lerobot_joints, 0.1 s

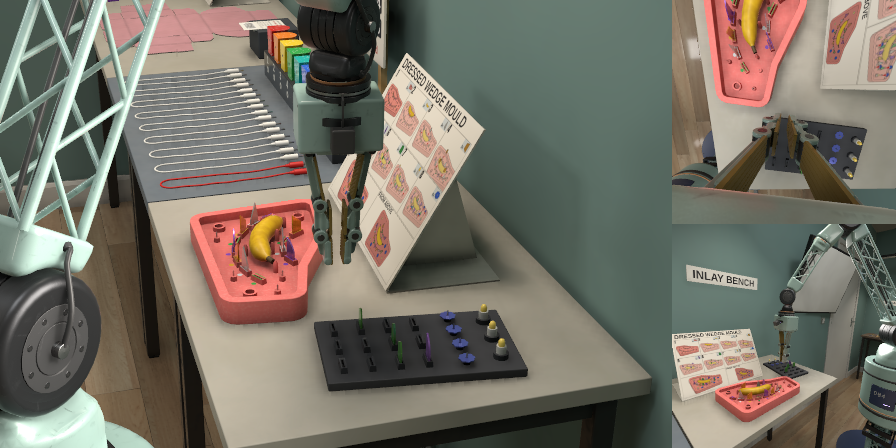R joints 47 29 121 2 29 -40, 461 -459 928, 2 0 -100, -15 -99 -1, 14. Torso joints 76. Base. Camera -959 -50 1653, 87 -25 -42, -28 -96 0
{"j1.pos": 47.4, "j2.pos": 28.8, "j3.pos": 121.3, "j4.pos": 2.1, "j5.pos": 29.3, "j6.pos": -40.4, "grip.pos": 8, "t1.pos": 76.1, "forward.pos": 0.0, "left.pos": 0.0, "turn_left.pos": 0.0}

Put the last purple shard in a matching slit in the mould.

{"j1.pos": 51.8, "j2.pos": 28.2, "j3.pos": 122.7, "j4.pos": -0.2, "j5.pos": 28.9, "j6.pos": -42.8, "grip.pos": 8, "t1.pos": 76.1, "forward.pos": -0.1, "left.pos": 0.0, "turn_left.pos": 0.0}
